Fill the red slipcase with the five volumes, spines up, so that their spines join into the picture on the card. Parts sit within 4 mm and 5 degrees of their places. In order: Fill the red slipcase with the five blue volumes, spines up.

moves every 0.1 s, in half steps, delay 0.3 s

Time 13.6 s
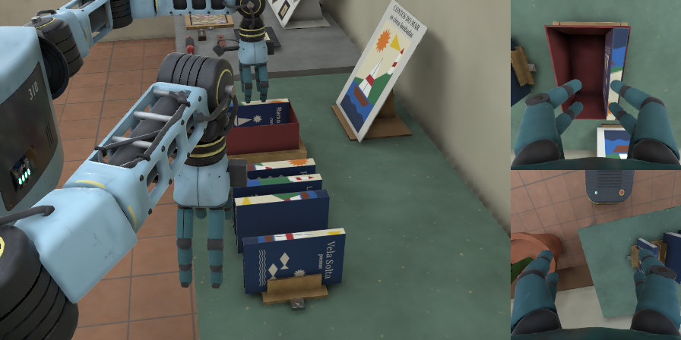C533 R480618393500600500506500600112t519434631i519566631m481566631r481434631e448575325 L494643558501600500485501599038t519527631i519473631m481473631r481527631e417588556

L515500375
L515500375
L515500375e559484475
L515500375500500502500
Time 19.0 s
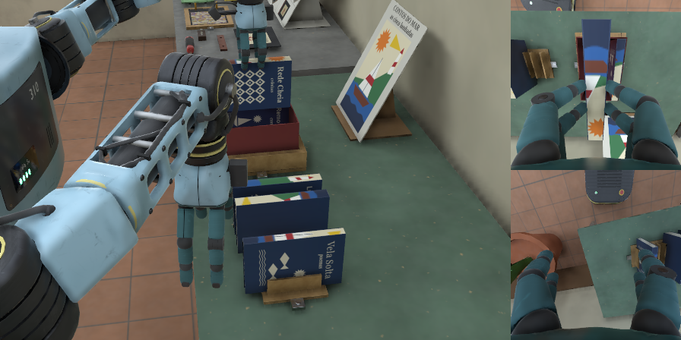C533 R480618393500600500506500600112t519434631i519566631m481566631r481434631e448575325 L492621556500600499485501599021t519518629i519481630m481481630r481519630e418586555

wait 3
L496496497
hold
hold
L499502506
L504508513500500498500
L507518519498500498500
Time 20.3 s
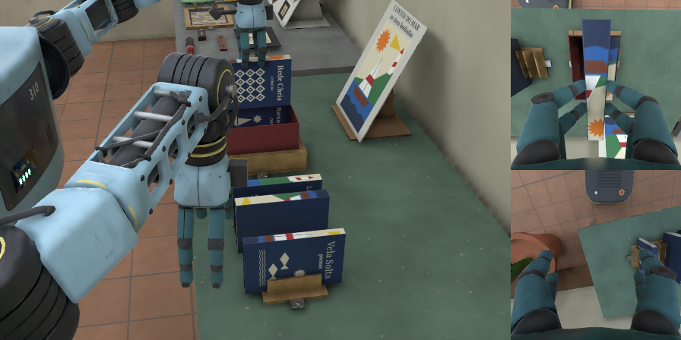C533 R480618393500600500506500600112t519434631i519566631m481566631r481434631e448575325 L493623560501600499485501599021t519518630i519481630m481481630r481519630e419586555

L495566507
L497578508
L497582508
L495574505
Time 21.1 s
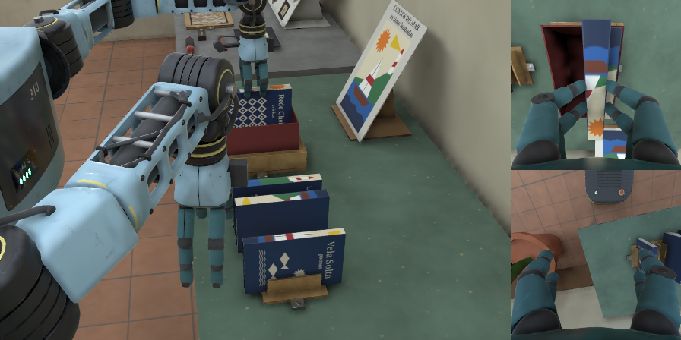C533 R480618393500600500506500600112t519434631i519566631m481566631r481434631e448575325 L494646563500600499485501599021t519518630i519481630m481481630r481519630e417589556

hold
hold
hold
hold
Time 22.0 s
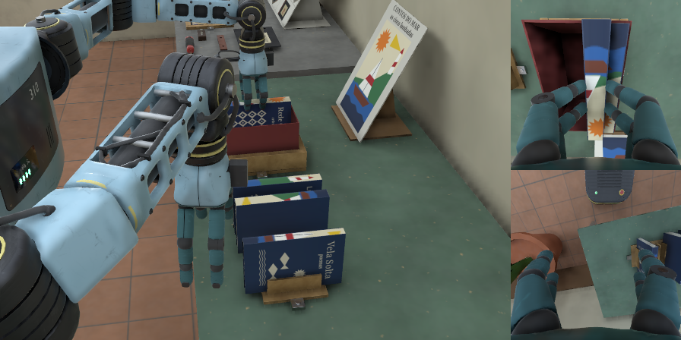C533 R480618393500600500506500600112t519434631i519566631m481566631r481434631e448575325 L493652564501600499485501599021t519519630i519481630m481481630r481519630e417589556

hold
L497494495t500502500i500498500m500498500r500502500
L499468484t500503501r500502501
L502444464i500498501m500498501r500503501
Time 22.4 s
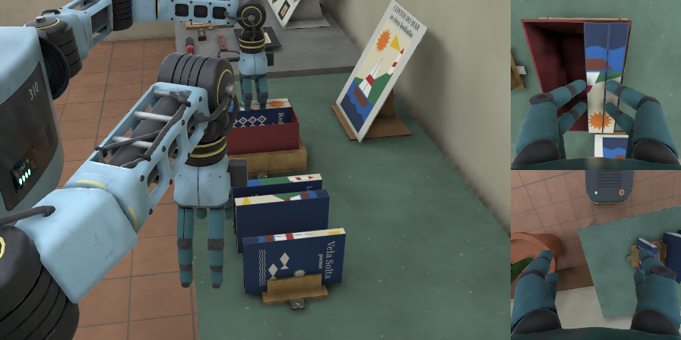C533 R480618393500600500506500600112t519434631i519566631m481566631r481434631e448575325 L493651564501600499485501599026t519521630i519478630m481478630r481521630e417589556

L508448430t500502501
L513468399
L517490377i500499500m500499500
L518498367
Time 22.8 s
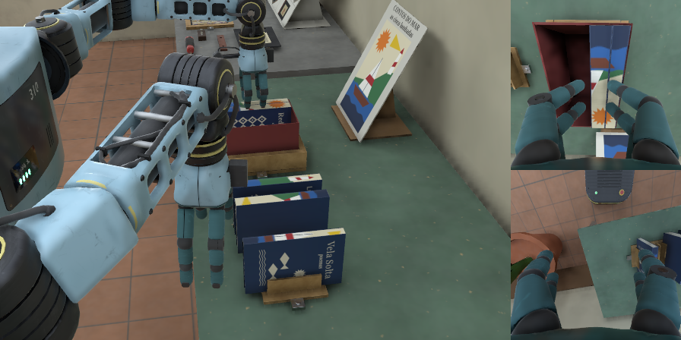C533 R480618393500600500506500600112t519434631i519566631m481566631r481434631e448575325 L494646560501600499485501599031t519523631i519477631m481477631r481523631e417589556

L517500365
L517500365
L515500365
L517500365e565492474
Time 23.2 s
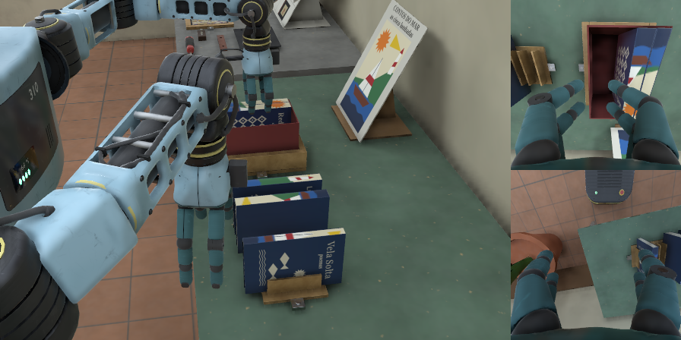C533 R480618393500600500506500600112t519434631i519566631m481566631r481434631e448575325 L497643543501600500485500599032t519524631i519476631m481476631r481524631e420588555

L517500365e570490469
L517500365e575488462
L516502367e578492456
L516500367500500500500e580492448
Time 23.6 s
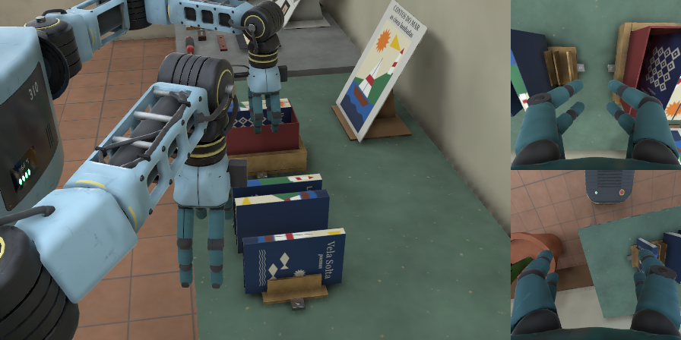C533 R480618393500600500506500600112t519434631i519566631m481566631r481434631e448575325 L500643517501600500485500599032t519524631i519475631m481475631r481524631e433587551

L516500367e581492441
L516500367
L516498367
L516500367
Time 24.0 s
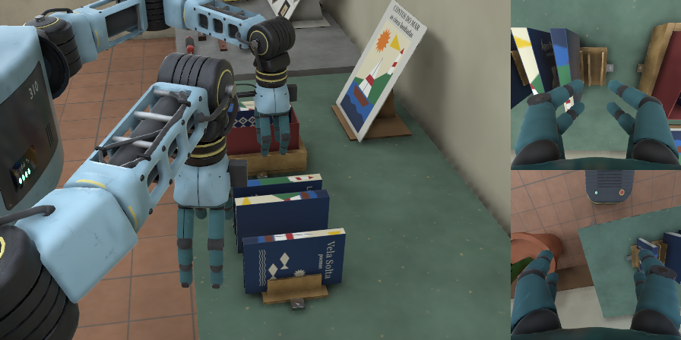C533 R480618393500600500506500600112t519434631i519566631m481566631r481434631e448575325 L504643494500600500485500599032t519524631i519475631m481475631r481524631e447586542

L516500367
L516500367
L516500367
L515504373
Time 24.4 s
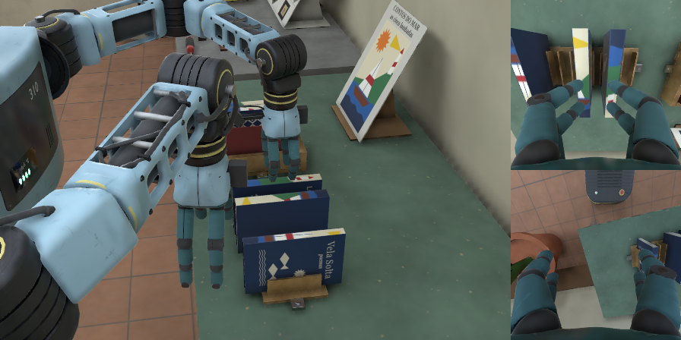C533 R480618393500600500506500600112t519434631i519566631m481566631r481434631e448575325 L507643472500600501485500599032t519524631i519475631m481475631r481524631e460585528

L511526396
L508550428
L504568462e512524465
L502572486
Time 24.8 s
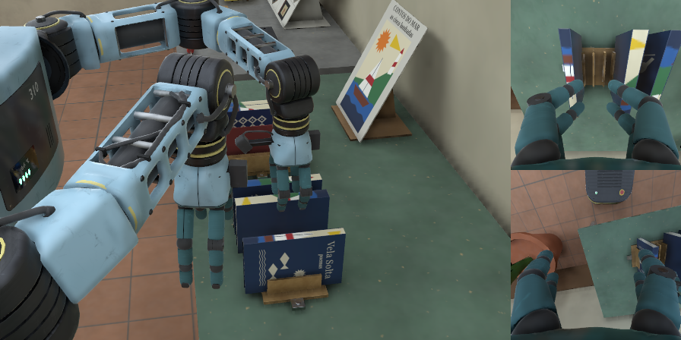C533 R480618393500600500506500600112t519434631i519566631m481566631r481434631e448575325 L510644449500600500485499599032t519524631i519475631m481475631r481524631e470586511

L500552498
hold
L498508502
hold
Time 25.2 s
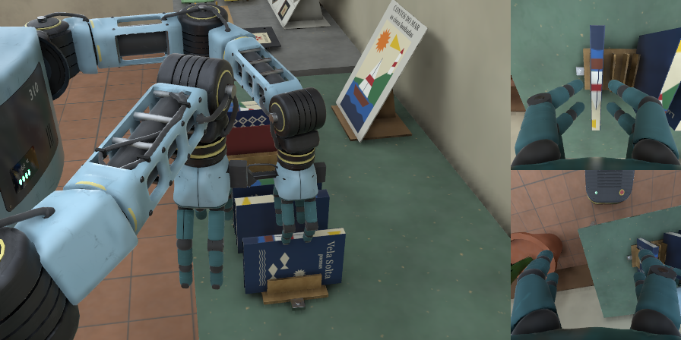C533 R480618393500600500506500600112t519434631i519566631m481566631r481434631e448575325 L511654442500600500485500599032t519524631i519475631m481475631r481524631e471590506

hold
hold
hold
L500500502
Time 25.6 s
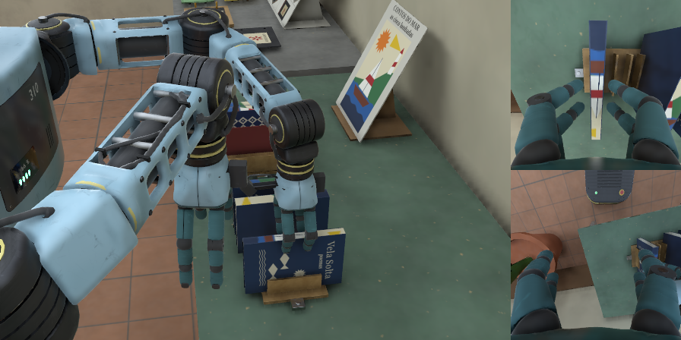C533 R480618393500600500506500600112t519434631i519566631m481566631r481434631e448575325 L511656442500600500485500599032t519524631i519475631m481475631r481524631e471590507

hold
hold
L498500502
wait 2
Lt500488500i500512500m500512500r500488500
L498502502
Li500512500m500512500r500489500
Lt500493497i500511496m500511496r500488496
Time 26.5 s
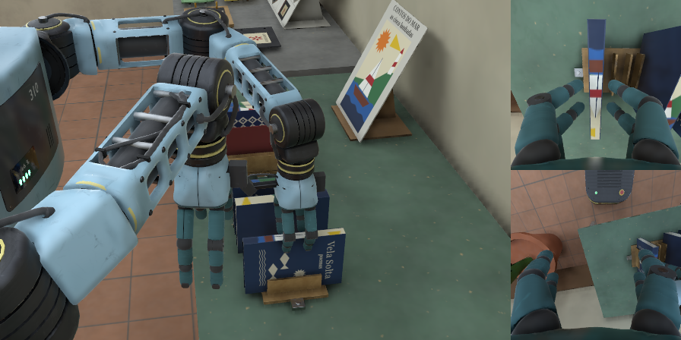C533 R480618393500600500506500600112t519434631i519566631m481566631r481434631e448575325 L512656443501600500485500599032t519524631i519476631m481475631r481524631e471590507

Lt500484492i500524487m500525487r500476487
Lt500477487i500534478m500534478r500467478
L498494500t500479489i500531481m500532481r500469481
L498480500t500478488i500533479m500533479r500467479
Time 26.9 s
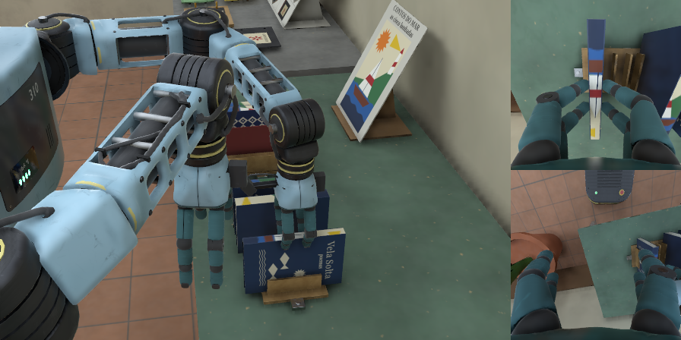C533 R480618393500600500506500600112t519434631i519566631m481566631r481434631e448575325 L512656443501600500485500599013t519514631i519485631m481485631r481514631e471590507

L498454500t500477487i500535477m500535477r500466477
L498424500m500536476r500465477
L498400502i500536476r500465476
L498388500
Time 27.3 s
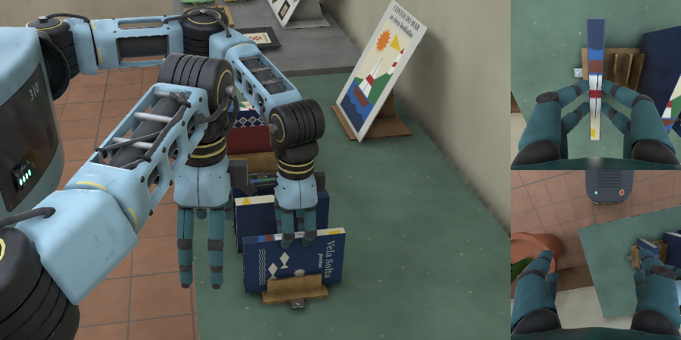C533 R480618393500600500506500600112t519434631i519566631m481566631r481434631e448575325 L512655443501600500485500599011t519513630i519486630m481486631r481513630e471589507

L497384508
L494384521
L489398551
L483422586t500476487m500537475
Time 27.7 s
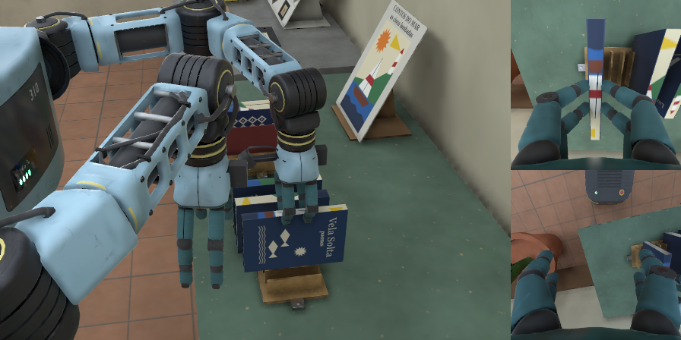C533 R480618393500600500506500600112t519434631i519566631m481566631r481434631e448575325 L512639443501600499485501599011t519513630i519486630m481486631r481513630e470582508

L478452616
L476476630
L475492634502500502500
L476498632
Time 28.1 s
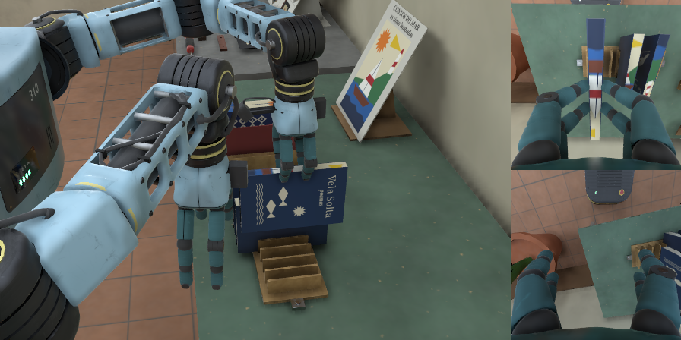C533 R480618393500600500506500600112t519434631i519566631m481566631r481434631e448575325 L510622452501600499485501599011t519513630i519486630m481486631r481513630e466577518

L476498632
L476498632e426508579
L475500634
L475500634
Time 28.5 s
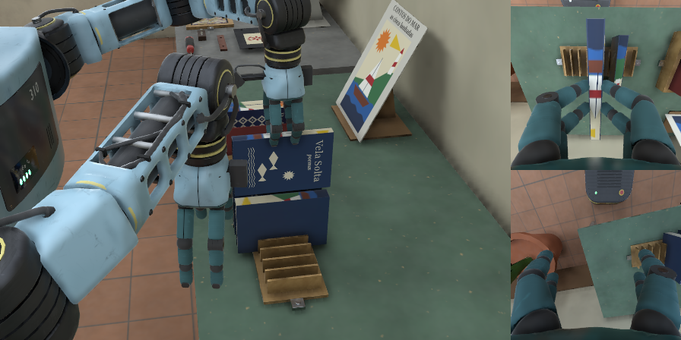C533 R480618393500600500506500600112t519434631i519566631m481566631r481434631e448575325 L506621475501600499485501599011t519513630i519486630m481486631r481513630e455579534

L474500633
L476498632
L476500632
L476500632
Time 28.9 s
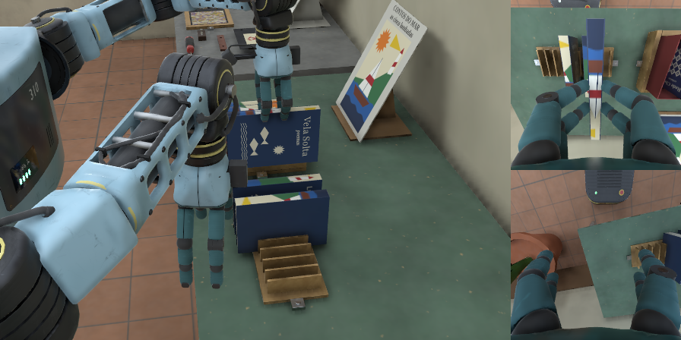C533 R480618393500600500506500600112t519434631i519566631m481566631r481434631e448575325 L502621497501600499485501599011t519513630i519486630m481486631r481513630e442581545

L475500634
L474500633
L474498633
L474498631
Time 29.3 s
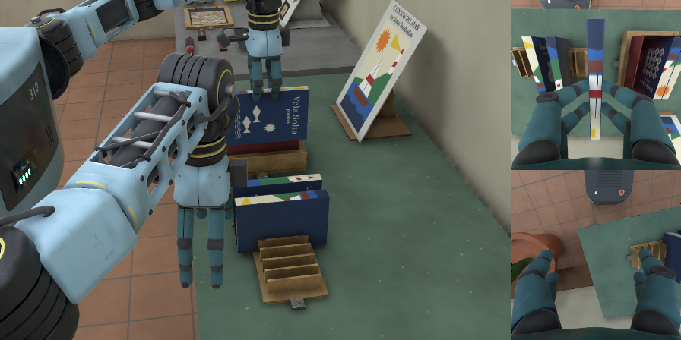C533 R480618393500600500506500600112t519434631i519566631m481566631r481434631e448575325 L499621520500600499485501599011t519513630i519486630m481486631r481513630e430584552

L478498616
L481500588
L489500555
hold
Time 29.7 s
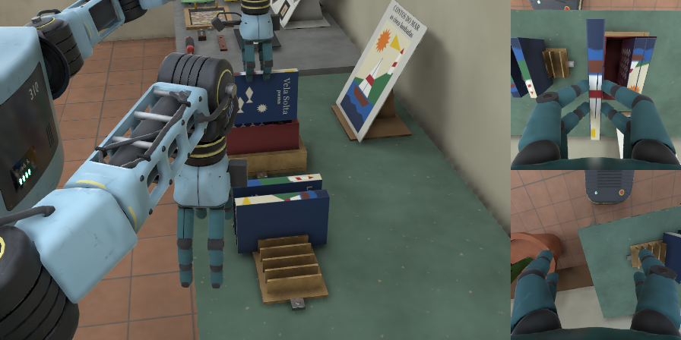C533 R480618393500600500506500600112t519434631i519566631m481566631r481434631e448575325 L495621542500600499485501599011t519513630i519486630m481486631r481513630e421586555

hold
L496498501
Lt500477488i500537475
hold
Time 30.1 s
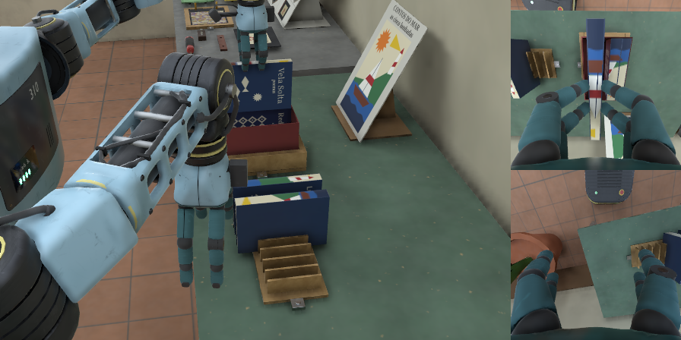C533 R480618393500600500506500600112t519434631i519566631m481566631r481434631e448575325 L493621552500600499485501599011t519513630i519486630m481486631r481513630e419586555

hold
hold
L496496497
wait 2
L501504506
L504512513
L507522519498502498500
L507528521
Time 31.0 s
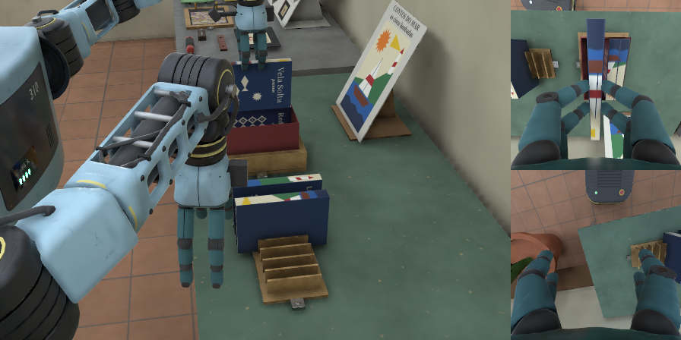C533 R480618393500600500506500600112t519434631i519566631m481566631r481434631e448575325 L493621552500600500485500599011t519513630i519486630m481486631r481513630e419586555

L503536517
L498542510
L497554506
L495566505
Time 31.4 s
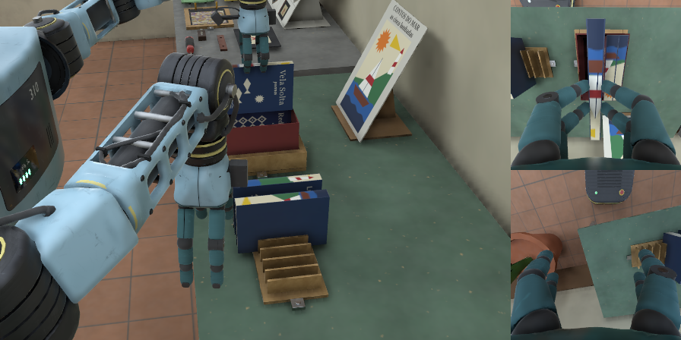C533 R480618393500600500506500600112t519434631i519566631m481566631r481434631e448575325 L495625555501600499486501599011t519513630i519486630m481486631r481513630e419587555

L495578507
L495584507
L495576505
L495562503
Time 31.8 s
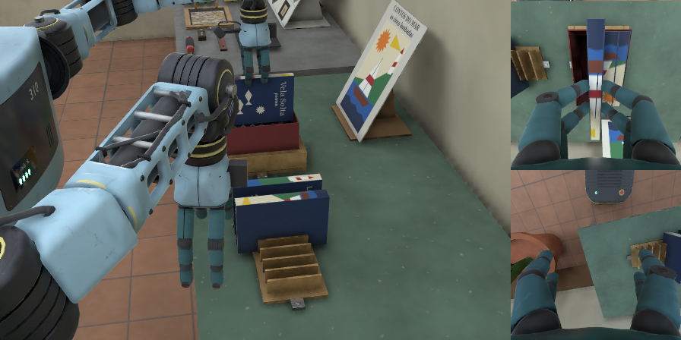C533 R480618393500600500506500600112t519434631i519566631m481566631r481434631e448575325 L495635557501600499486501599011t519513630i519486630m481486631r481513630e418588555

L496544501
L498532500
L496518499
hold
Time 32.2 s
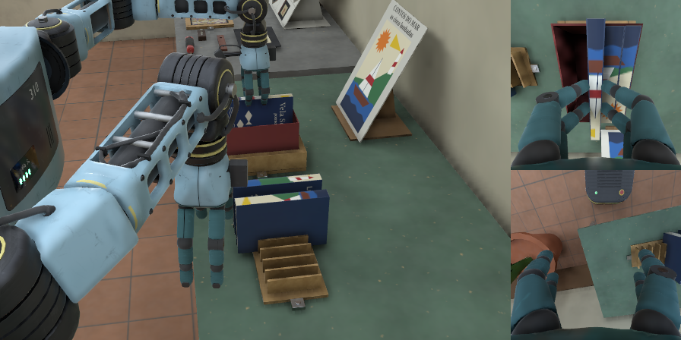C533 R480618393500600500506500600112t519434631i519566631m481566631r481434631e448575325 L494648558501600499486501599011t519513630i519486630m481486631r481513630e418589555

hold
hold
L498498500t500483492i500529483m500529483r500472484
Lt500494498i500511496m500511496r500490496
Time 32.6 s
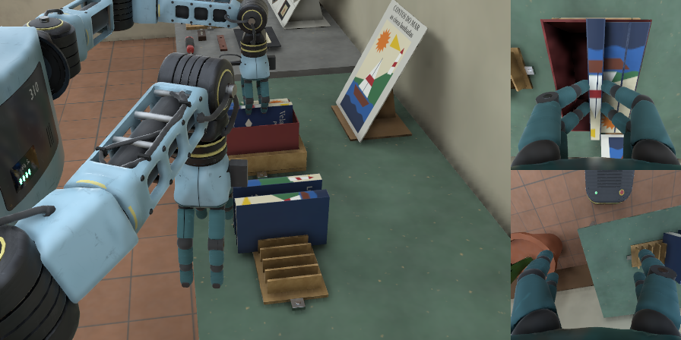C533 R480618393500600500506500600112t519434631i519566631m481566631r481434631e448575325 L494652558501600499486501599011t519513630i519486630m481486631r481513630e418589555

Lt500501500i500499500m500499500r500501500
Lt500503500i500497500m500497500r500503500
Lt500505500i500495500m500495500r500505500
Lt500512500i500489500m500489500r500512500
Lt500510501i500491500m500490500
Lm500493500r500508500
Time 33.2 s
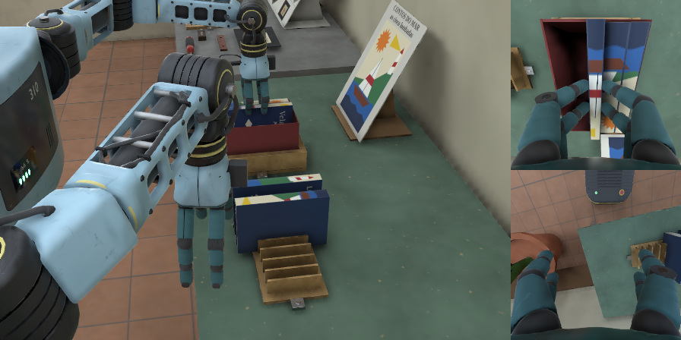C533 R480618393500600500506500600112t519434631i519566631m481566631r481434631e448575325 L494651558501600499486501599016t519516630i519483631m481483631r481516631e418589555

Lr500503500
hold
L499496496500502500500
L501468484500514500500
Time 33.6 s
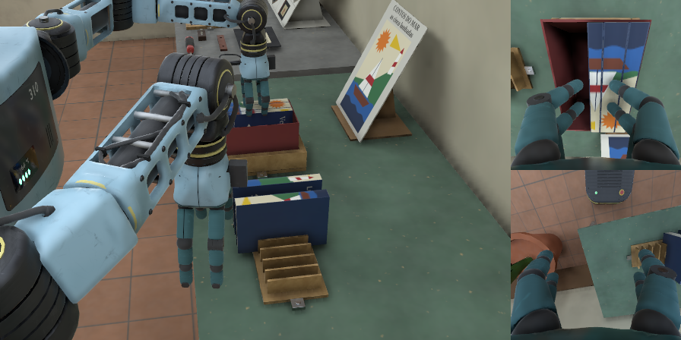C533 R480618393500600500506500600112t519434631i519566631m481566631r481434631e448575325 L494651558501600499486501599036t519526631i519474631m481473631r481526631e418589555

L502444464500534500500
L508446430500570500500
L511470398500604500500
L515490377502626500500
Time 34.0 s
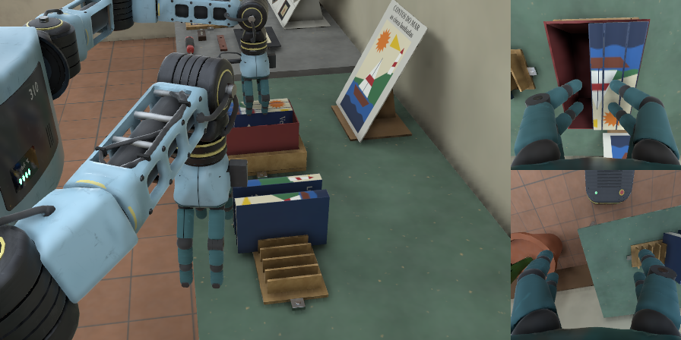C533 R480618393500600500506500600112t519434631i519566631m481566631r481434631e448575325 L495647556501600499494501600036t519526631i519474631m481473631r481526631e418589555

L516498369502636500500
L516500367500636500500
L516500367500636500500
L516500367498636500500e565498476
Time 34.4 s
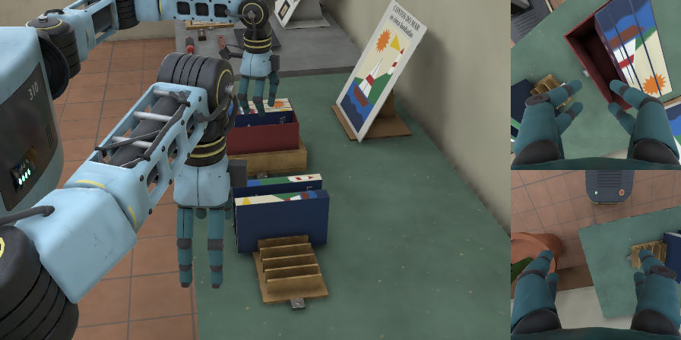C533 R480618393500600500506500600112t519434631i519566631m481566631r481434631e448575325 L498643537501600500557500582036t519526631i519474631m481473631r481526631e423589554

L516500367500638500500e570496471
L516500367500638500500e573496466
L516500367500636498500e576500458
L516500369498636500500e579500450
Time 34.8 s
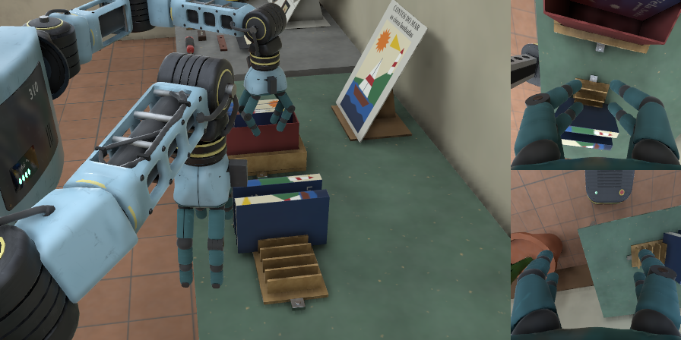C533 R480618393500600500506500600112t519434631i519566631m481566631r481434631e448575325 L501643514500600500599500514036t519526631i519474631m481473631r481526631e434589550

L516500369498636500500e579498442
L516500369498636500500e578500434
L515504373498632500500e575500429
L511526396498606500500
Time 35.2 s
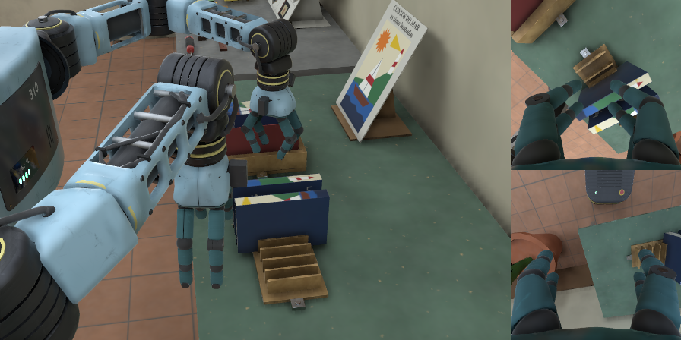C533 R480618393500600500506500600112t519434631i519566631m481566631r481434631e448575325 L504643492500600500578500437036t519526631i519474631m481473631r481526631e447589542

L508550428498574500500
L502568462498540498500
L500570486
L498550498
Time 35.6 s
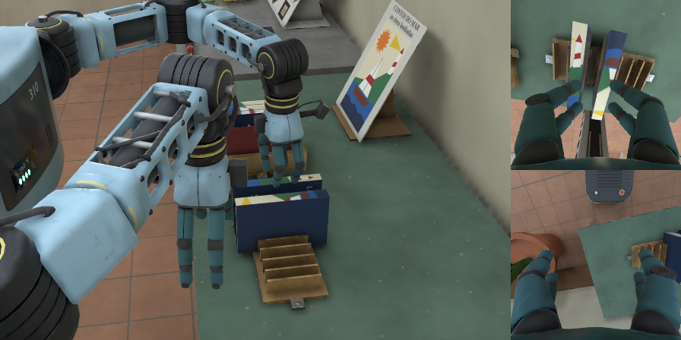C533 R480618393500600500506500600112t519434631i519566631m481566631r481434631e448575325 L507647473499600500522501403036t519526631i519474631m481473631r481526631e458590531

L498528502
hold
hold
L498500502500500500500
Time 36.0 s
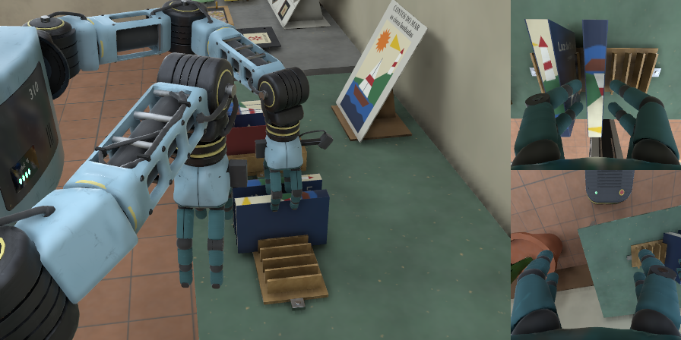C533 R480618393500600500506500600112t519434631i519566631m481566631r481434631e448575325 L507656471500600500514500401036t519526631i519474631m481473631r481526631e459593530

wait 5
L500500500
hold
hold
hold
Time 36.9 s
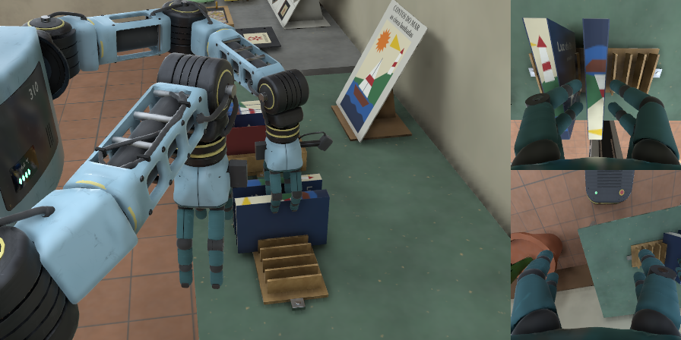C533 R480618393500600500506500600112t519434631i519566631m481566631r481434631e448575325 L507656471500600500515500401036t519526631i519474631m481473631r481526631e459593530

Lt500494500i500505500m500506500r500494500
L498502502t500497499i500504499m500505499r500496499
Lt500487496i500519494m500520494r500481494
Lt500495500i500504500m500505500r500496500
Lt500497501i500502501m500500501r500501501
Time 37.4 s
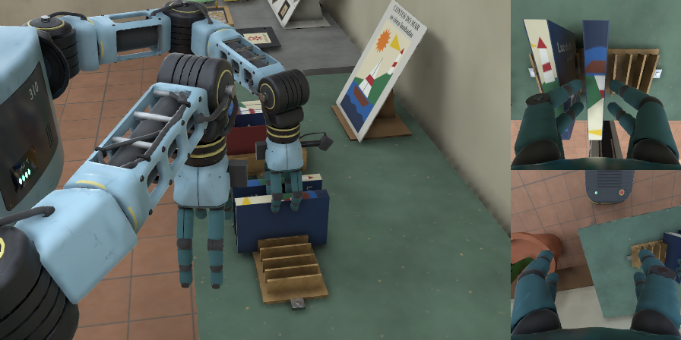C533 R480618393500600500506500600112t519434631i519566631m481566631r481434631e448575325 L507656471500600500515500401030t519523631i519476631m481476631r481523631e459593530

Lt500493498i500512497m500513496r500487496
Lt500481491i500530485m500531484r500469485
Lt500473484i500541473m500542472r500459473
L498498500t500474486r500461475
